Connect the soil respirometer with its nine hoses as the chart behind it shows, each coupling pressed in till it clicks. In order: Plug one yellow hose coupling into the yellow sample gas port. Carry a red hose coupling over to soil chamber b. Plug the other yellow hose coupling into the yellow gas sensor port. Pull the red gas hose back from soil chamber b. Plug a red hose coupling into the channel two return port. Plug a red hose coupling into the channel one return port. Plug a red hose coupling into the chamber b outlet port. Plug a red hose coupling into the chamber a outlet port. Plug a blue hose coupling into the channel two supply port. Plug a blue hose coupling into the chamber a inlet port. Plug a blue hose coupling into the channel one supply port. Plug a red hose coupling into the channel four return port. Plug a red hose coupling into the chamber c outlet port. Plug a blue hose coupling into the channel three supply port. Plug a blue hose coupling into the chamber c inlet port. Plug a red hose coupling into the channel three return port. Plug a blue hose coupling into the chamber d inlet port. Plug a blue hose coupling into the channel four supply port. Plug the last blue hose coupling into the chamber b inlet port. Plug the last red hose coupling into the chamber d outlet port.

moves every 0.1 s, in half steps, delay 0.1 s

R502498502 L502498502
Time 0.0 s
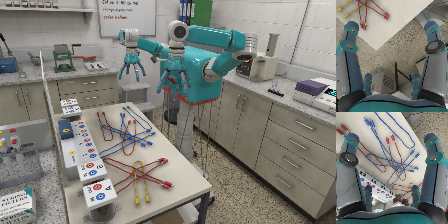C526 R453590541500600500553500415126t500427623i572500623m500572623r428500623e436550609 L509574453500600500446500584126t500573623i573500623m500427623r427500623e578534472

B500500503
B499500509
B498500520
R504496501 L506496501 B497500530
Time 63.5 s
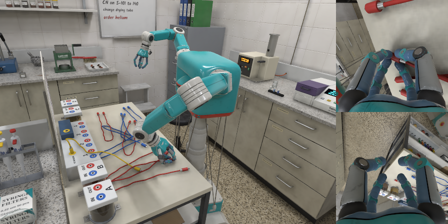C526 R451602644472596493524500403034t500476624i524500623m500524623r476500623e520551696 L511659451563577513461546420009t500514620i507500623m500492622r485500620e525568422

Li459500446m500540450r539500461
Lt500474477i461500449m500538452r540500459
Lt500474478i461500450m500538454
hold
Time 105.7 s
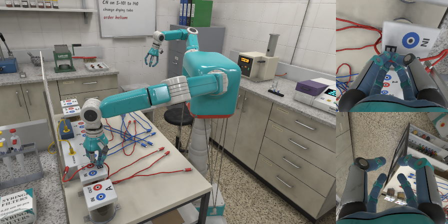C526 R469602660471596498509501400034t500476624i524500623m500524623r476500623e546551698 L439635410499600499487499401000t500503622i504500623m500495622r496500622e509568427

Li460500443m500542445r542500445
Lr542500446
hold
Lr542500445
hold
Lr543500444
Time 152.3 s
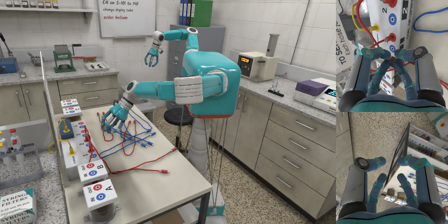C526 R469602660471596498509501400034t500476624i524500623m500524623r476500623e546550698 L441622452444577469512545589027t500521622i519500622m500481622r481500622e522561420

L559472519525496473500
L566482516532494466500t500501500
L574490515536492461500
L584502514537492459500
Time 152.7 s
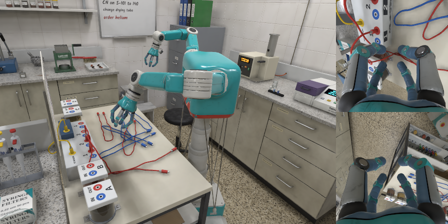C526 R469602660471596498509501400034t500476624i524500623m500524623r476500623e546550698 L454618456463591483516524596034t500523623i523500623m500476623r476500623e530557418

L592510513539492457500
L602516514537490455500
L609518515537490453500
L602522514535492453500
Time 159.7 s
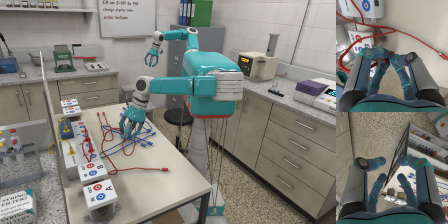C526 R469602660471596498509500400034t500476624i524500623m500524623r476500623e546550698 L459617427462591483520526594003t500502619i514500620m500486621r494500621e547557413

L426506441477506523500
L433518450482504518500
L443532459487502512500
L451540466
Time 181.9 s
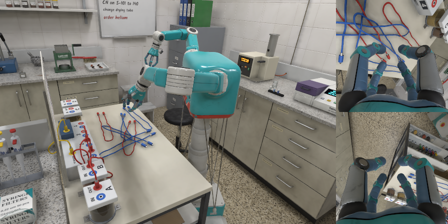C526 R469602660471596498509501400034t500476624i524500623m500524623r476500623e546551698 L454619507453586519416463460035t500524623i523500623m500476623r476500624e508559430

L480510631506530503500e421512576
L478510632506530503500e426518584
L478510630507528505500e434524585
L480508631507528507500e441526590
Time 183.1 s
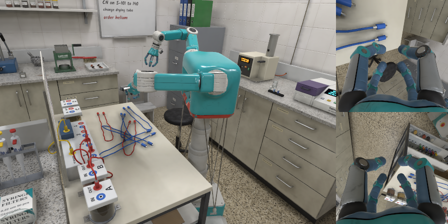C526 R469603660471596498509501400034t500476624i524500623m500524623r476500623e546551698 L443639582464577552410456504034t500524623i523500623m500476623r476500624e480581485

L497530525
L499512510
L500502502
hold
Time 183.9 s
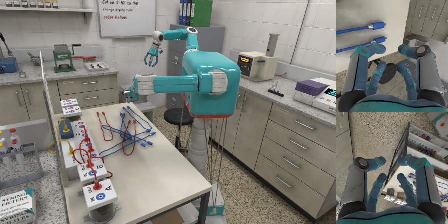C526 R469602660471596498509501400034t500476624i524500623m500524623r476500623e546551698 L442646586463577552411455503034t500524623i523500623m500476623r476500624e480586490

L484552514500494502500
L487556512
L491548507500498500500
L495534505500498500500
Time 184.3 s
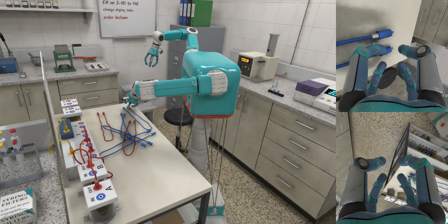C526 R469602660471596498509501400034t500476624i524500623m500524623r476500623e546551698 L439657589461577551411454501034t500524623i523500623m500476623r476500624e482594495

L499524504
L500516500
Lt500495500i497500501m500502501r506500500
hold
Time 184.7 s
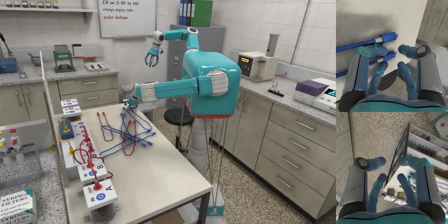C526 R469602660471596498509501400034t500476624i524500623m500524623r476500623e546551698 L438659589461576552411454500028t500523623i519500622m500481621r476500624e482596496

Lt500495500m500501502r506500500
Lt500494500i505500502m500495502r507500500
Li505500501r506500499
Lt500495500r507500499
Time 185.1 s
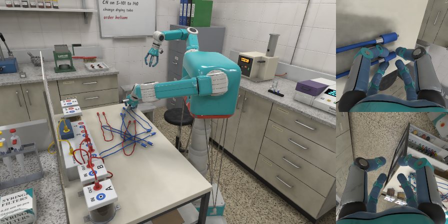C526 R469602660471596498509501400034t500476624i524500623m500524623r476500623e546551698 L438659589461576552411454500019t500516623i517500622m500483621r484500624e482596496

Lt500494500r506500500
Lt500495500r505500500
Lt500494500r505500500
Lt500494500r506500500
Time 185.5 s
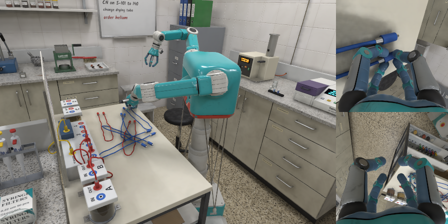C526 R469602660471596498509501400034t500476624i524500623m500524623r476500623e546551698 L438659589461576552411454500013t500510624i517500621m500483621r490500624e482596496

Lt500494500r502500500
Lt500492495i492500497m500507497r513500492
Lt500478482i472500482m500527482r532500472
Lt500476479i469500478m500531478r535500468
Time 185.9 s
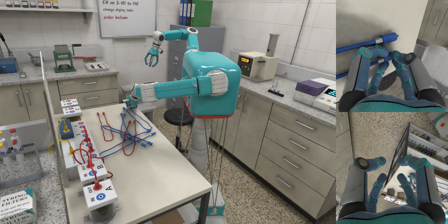C526 R469602660471596498509501400034t500476624i524500623m500524623r476500623e546551698 L438659590461576552411454500008t500505622i515500621m500484620r492500623e482596496

L502510498t500480484i473500481m500527481r532500472
Li473500481
Lt500482485i472500480m500528480r531500472
Lt500481485i471500479m500529479r532500471
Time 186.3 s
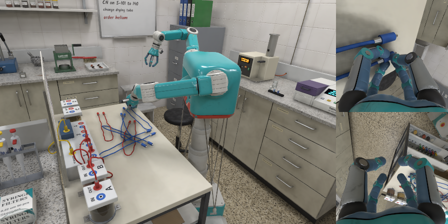C526 R469602660471596498509501400034t500476624i524500623m500524623r476500623e546551698 L438659590460575552411454500005t500503620i514500620m500485620r493500622e482596496

Lt500480484i471500478m500530478r533500470
L502504498t500480483i470500476m500530477r534500468
L502494498t500479482i469500475m500531475r534500467e498486500
L503470496t500479482i468500474m500532475r535500466
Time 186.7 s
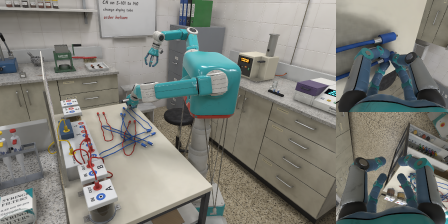C526 R469603660471596498509501400034t500476624i524500623m500524623r476500623e546551698 L438659589461576552411454500004t500502619i514500621m500485620r494500622e482595496

L505436493496502500500t500479482i468500473m500533473r535500465
L512406484492504503500t500481484i469500476m500531476r534500468
L523386473487508506500i469500475
Re500500500 L531378460479510507500t500479482i467500473m500533473r535500465e496394464
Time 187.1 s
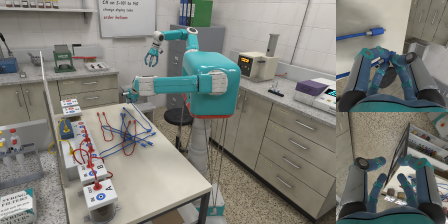C526 R469602660471596498509500400034t500476624i524500623m500524623r476500623e546551698 L441641586460578549412452505003t500502619i514500621m500485621r494500622e480582491

L538378451473514507500t500477479i465500468m500536469r537500460e504386467
L544380446469516508500i464500467m500536468r538500459e512390468
L546382444469518508500t500476478i464500466m500537466r538500458e520396467
L545380442467518508500t500476477i463500465m500537465r538500456
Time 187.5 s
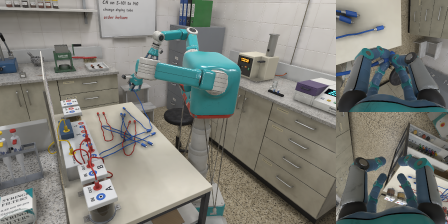C526 R469602660471596498509500400034t500476624i524500623m500524623r476500623e546550698 L449616574460584536417450525003t500502619i514500621m500485621r494500621e482558484

L546382444466518506500t500475476i463500463m500538463r539500455
L542390447466518504500t500475475i462500462m500538462r539500453
L534404449468520504500i462500461m500539461r539500452
L526424448468520504500t500474474i461500460m500539460r540500451
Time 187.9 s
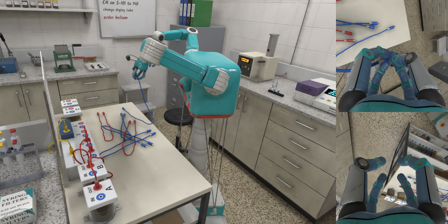C526 R469602660471596498509500400034t500476624i524500623m500524623r476500623e546550698 L457594562460589521425455548003t500501619i514500621m500485621r494500621e489541478

L517442445466520502500t500475476i463500463m500538463r539500455
L507462439466518502500t500477479i465500468m500536468r537500460
L498482432468518500500t500481484i469500475m500531475r533500468
L486504421468520500500
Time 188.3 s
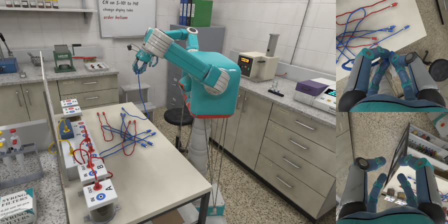C526 R469602660471596498509500400034t500476624i524500623m500524623r476500623e546550698 L459585548460591505434467567003t500502619i514500621m500485621r494500621e493535474

L477522414468520500500
L470536403468518498500
L465546392468518498500
L462550386469518496500e511522444
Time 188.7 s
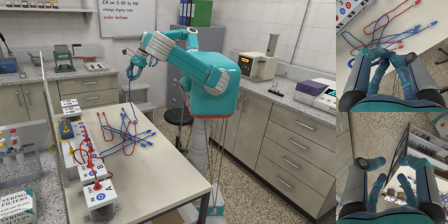C526 R469602660471596498509500400034t500476624i524500623m500524623r476500623e546550698 L452592527460591489444486582003t500502619i514500621m500485621r494500621e494538463

L463552382467520496500
L463550382467520494500
L462550384469518494500
L462550384469518494500
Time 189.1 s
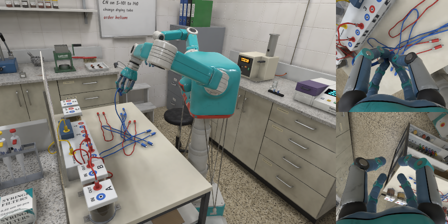C526 R469602660471596498509500400034t500476624i524500623m500524623r476500623e546551698 L443604502461588474457508590003t500502619i514500621m500485621r494500621e497544452

L462550384467518492500
L462550384469518490500e509524471
L462552384469518490500
L460554388473516491500
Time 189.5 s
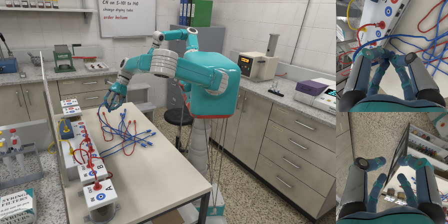C526 R469602660471596498509500400034t500476624i524500623m500524623r476500623e546551698 L434615476463583459470531590003t500502619i514500621m500485621r494500621e499550445

L457558396477512493500
L453560415483508496500t500478481i466500470m500535470r536500462
L454560439492504497500t500476477i463500464m500538464r539500456
L461550460496502499500t500474473i461500458m500540458r540500449
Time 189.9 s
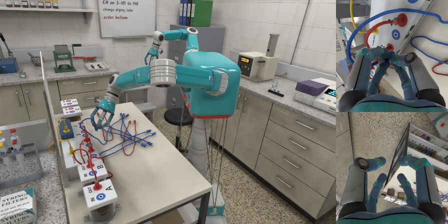C526 R469602660471596498509501400034t500476624i524500623m500524623r476500623e546551698 L423628458463579451478544587003t500501619i514500621m500485621r494500621e497559443

L473534477
L485516492t500475475i462500462m500539462r539500453
L496506499t500479482i467500471m500534471r536500464
Lt500481484i469500475m500532475r534500468
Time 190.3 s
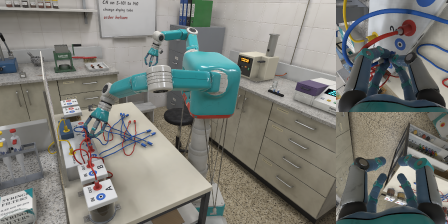C526 R469602660471596498509501400034t500476624i524500623m500524623r476500623e546551698 L419634455463579451478544587003t500501619i514500621m500485621r494500621e495563444

hold
hold
L499502504499498504500
L495510509495498509500
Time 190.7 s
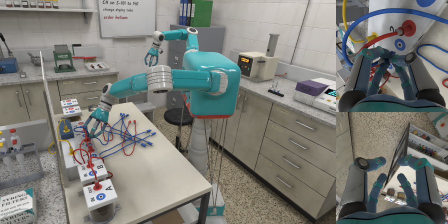C526 R469602660471596498509501400034t500476624i524500623m500524623r476500623e546551698 L419634455463578450477544587003t500501619i514500621m500485621r494500621e494563444

L493516509491496511500
L495516507491496509500
L498514502495498507500
L500512500
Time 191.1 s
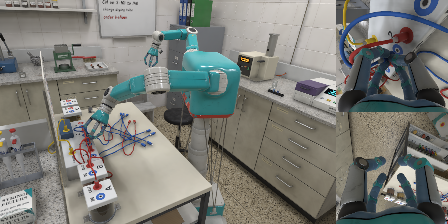C526 R469603660471596498509501400034t500476624i524500623m500524623r476500623e546551698 L417638456459573445472547584003t500501619i514500621m500485621r494500621e492566447

L501508496
L501506494
L501508496502500500500
L502510498504500500500
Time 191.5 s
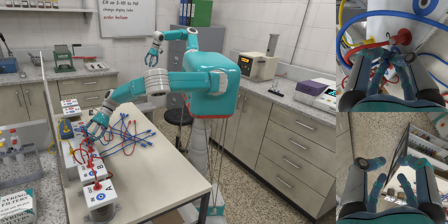C526 R469602660471596498509501400034t500476624i524500623m500524623r476500623e546551698 L417640455458573446472547584003t500501619i514500621m500485621r494500621e492567446

L502516500506500499500t500480482i467500472m500534472r535500465
L502526500508500499500t500477479i464500467m500537467r538500459
L502534500508500497500t500475475i462500461m500539461r540500452
L502538498t500474473i461500458m500540458r540500449
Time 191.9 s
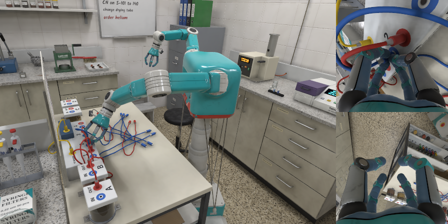C526 R469602660471596498509500400034t500476624i524500623m500524623r476500623e546551698 L417642455458574448471543586003t500501619i514500621m500485621r494500621e493569445

L502534498506500497500
L502528500503500496500
L502520500500500496500e493504509
L502510502496502497500
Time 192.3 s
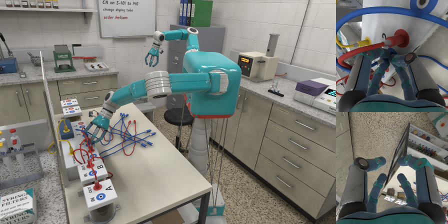C526 R469602660471596498509500400034t500476624i524500623m500524623r476500623e546551698 L417642455458574448471544585003t500501619i514500621m500485621r494500621e492569446

L502504502496502497500
L502502502496500497500
L502500502
hold
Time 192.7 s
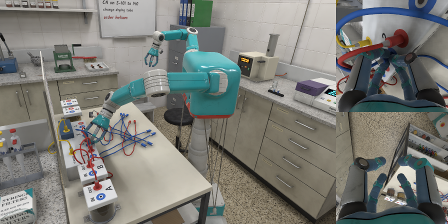C526 R469602660471596498509501400034t500476624i524500623m500524623r476500623e546551698 L417642455459573445472547584003t500501619i514500621m500485621r494500621e492568447

hold
L502496502
L502492502t500474474i461500459m500540459r540500451
Lt500483484i468500472m500533472r532500467
Lt500504499i489500493m500513493r507500492
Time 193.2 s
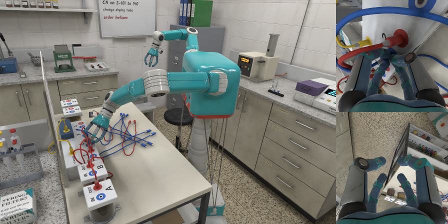C526 R469602660471596498509501400034t500476624i524500623m500524623r476500623e546551698 L417642455459573446472547584003t500501619i514500621m500485621r494500621e492568447

Lt500521504i508500501m500494501r485500501
Lt500522505i511500502m500491502r483500502
L500494500i512500503m500490503r485500503
Lt500510503i510500503m500491503r489500503
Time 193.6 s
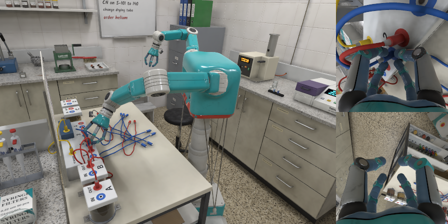C526 R469602660471596498509501400034t500476624i524500623m500524623r476500623e546551698 L417641455459573445472547584027t500518621i521500622m500478623r482500621e492568447

Lt500508502i508500502m500497501r491500502
Lt500508502m500501499r491500502
L502502502t500509502m500502499r491500502
L502498502i502500500r491500502
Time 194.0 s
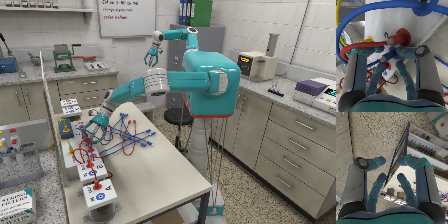C526 R469602660471596498509501400034t500476624i524500623m500524623r476500623e546551698 L417640455459573445472547584033t500521622i527500624m500475623r479500622e492567447

L507490507t500508503i501500500r491500503
L512478517t500504501i499500499m500502499r496500501
L522456532t500494498i490500496m500509497r509500497
L532436544t500485494i481500492m500517493r521500492
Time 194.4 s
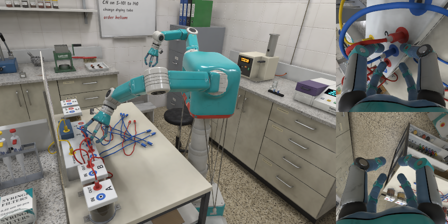C526 R469603660471596498509501400034t500476624i524500623m500524623r476500623e546551698 L420636459459573446472547584034t500526623i525500623m500478622r474500623e493564447

L539428552t500481491i475500487m500523488r527500487
L539432552t500503502i505500503m500493503r496500502
L532444550506500497500i513500506m500486506r487500506
L527456553515498494500
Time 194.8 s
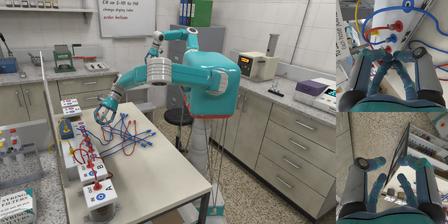C526 R469602660471596498509501400034t500476624i524500623m500524623r476500623e546551698 L428622470459574447472546585022t500519621i516500621m500484621r484500621e494555448

L523466556527496489500
L519474560536496483500
L514484569544496479500t500501500
L511494577547494476500
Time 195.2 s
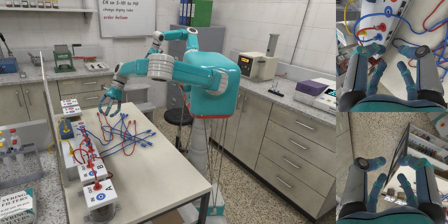C526 R469602660471596498509501400034t500476624i524500623m500524623r476500623e546551698 L432617483470589466474527593033t500523623i523500623m500477623r477500623e495553448

L509502592549494476500e484516516
L511510603549494476500e477524525
L510516618549494476500
L511518622549494474500
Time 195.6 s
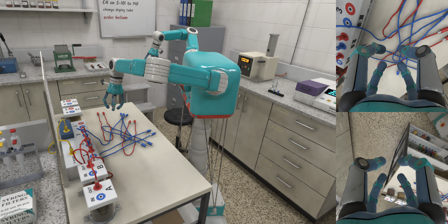C526 R469603660471596498509501400034t500476624i524500623m500524623r476500623e546551698 L435620507489599500472497596034t500524623i524500623m500476623r477500623e490559453

L510518612549494474500
L508520596547494474500
L506526584547494472500
L508534578547494472500
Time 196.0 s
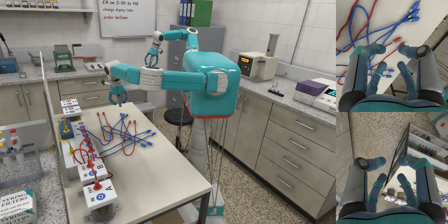C526 R469602660471596498509501400034t500476624i524500623m500524623r476500623e546551698 L438625529510593534464471589034t500524623i524500623m500476623r477500623e485571460

L507544574541494475500
L506552568536496478500
L506558564524498485500
L507560556515498492500
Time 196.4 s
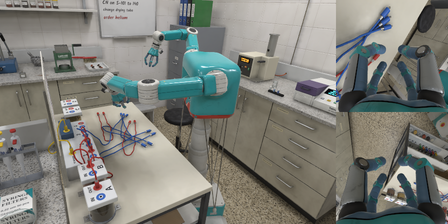C526 R469602660471596498509501400034t500476624i524500623m500524623r476500623e546551698 L440636545523579557456457578034t500524623i524500623m500476623r477500623e483587467

L505546542
L505530526502500500500
L503512512
hold
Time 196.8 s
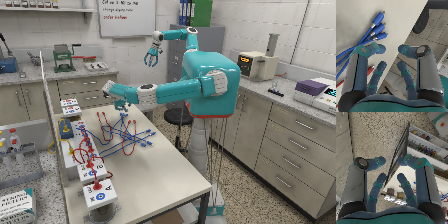C526 R469602660471596498509501400034t500476624i524500623m500524623r476500623e546551698 L441643552524577559455455577034t500524623i524500623m500476623r477500623e482592472

hold
L503504510494494501500
L505510524488486501500
L509520541480476504500
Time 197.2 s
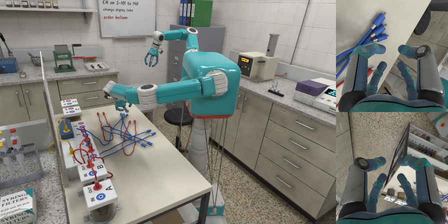C526 R469602660471596498509501400034t500476624i524500623m500524623r476500623e546551698 L441645554521579557451458576034t500524623i524500623m500476623r477500623e482591473

L513526553475470507500
L512528551479474507500
L509526539486480504500
L505520522494490503500
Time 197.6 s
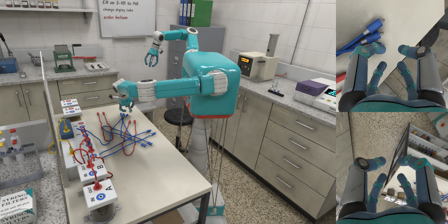C526 R469603660471596498509500400034t500476624i524500623m500524623r476500623e546551698 L443652563508588547439467572034t500524623i524500623m500476623r477500623e481588480

L503516510
L502516504
L502516502
L504512500
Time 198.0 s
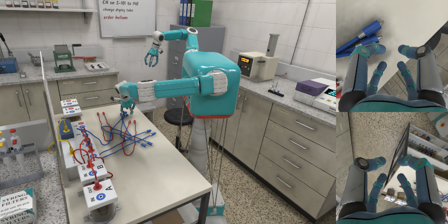C526 R469602660471596498509501400034t500476624i524500623m500524623r476500623e546551698 L443656565506588547438467571034t500524623i524500623m500476623r477500623e481589482

L506510497
L509508495
L515508492
L517506490i502500501
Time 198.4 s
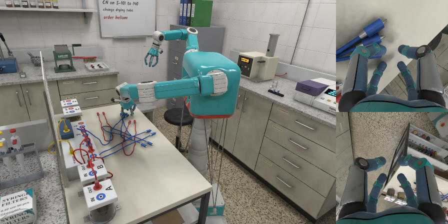C526 R469602660471596498509501400034t500476624i524500623m500524623r476500623e546551698 L445658564506588547438467571034t500524623i523500623m500476623r477500623e481590481

L513500488
L512498486
L512496484
L510496485e500488486
